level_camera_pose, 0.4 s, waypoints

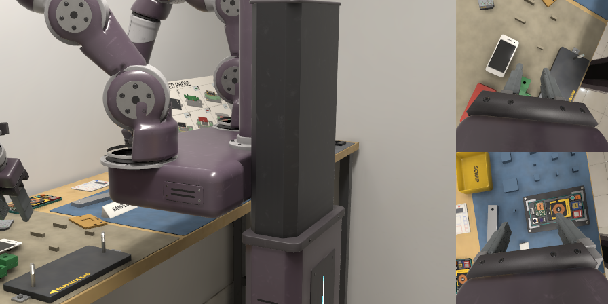R -179 345 1573, 26 84 48, 88 0 -47, 92. L -401 345 1146, 12 83 54, 98 0 -22, 39. Base. Camera 455, 0 20 98, 100 0 0
R455586643526584548588500453092 L400586536512583554598500478039 B500500500

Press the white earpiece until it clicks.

R454584642527584548587500452094 L400586537
